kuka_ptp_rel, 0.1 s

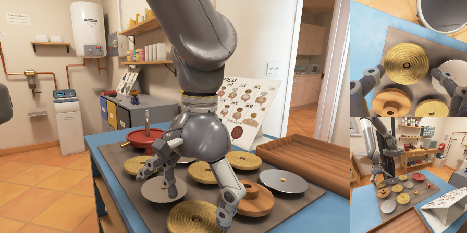R joints 84 43 30 112 -46 41 -124, 313 -423 75, 0 3 -100, 13 99 3, 95, tips 0 -61 176, 30 125 157, 0 58 178, -30 125 157. Torso joints 874. Base. Camera 21 -589 324, 79 57 -24, 58 -81 -1

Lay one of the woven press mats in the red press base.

PTP_REL {A1 -0.22, A2 0.61, A3 -0.39, A4 -0.01, A5 -0.25, A6 -1.00, A7 0.65}
GRIP(84.8)
SET_thumb({thumb_x 0.0, thumb_y 5.8, thumb_z 0.0})
SET_middle({middle_x 0.0, middle_y -6.2, middle_z -1.0})
